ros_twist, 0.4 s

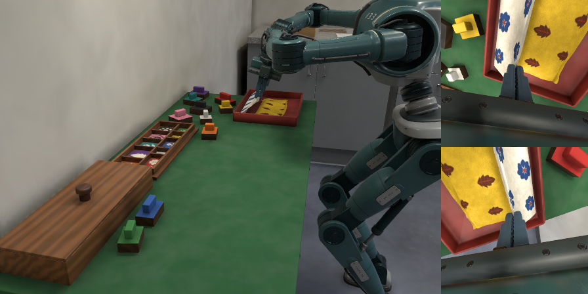R 453 -140 84, 25 0 -97, 97 -1 25, 2. L 455 42 84, 24 -1 -97, -97 2 -24, 2. Base. Camera 263 1433 490, 21 -89 -40, -97 -23 0

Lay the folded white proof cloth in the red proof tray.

right_twist: {linear: {x: -0.073, y: 0.001, z: -0.056}, angular: {x: 0.00, y: -0.24, z: 0.00}}
right_gripper: {position: 0.000}
left_twist: {linear: {x: -0.074, y: -0.001, z: -0.056}, angular: {x: 0.00, y: -0.25, z: 0.00}}
left_gripper: {position: 0.000}
cmd_vel: {linear: {x: 0.000, y: 0.000}, angular: {z: 0.000}}
